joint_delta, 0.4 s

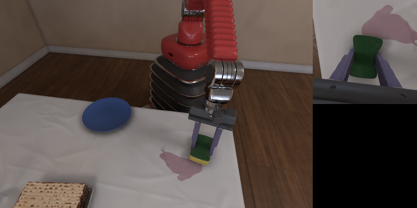R joints 37 55 65 -5 50 22, 616 -476 21, 9 -15 -98, -83 -55 1, 49. Camera 822 -805 550, -61 42 -67, 57 82 -1

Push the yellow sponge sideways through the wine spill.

R501605297512594487497
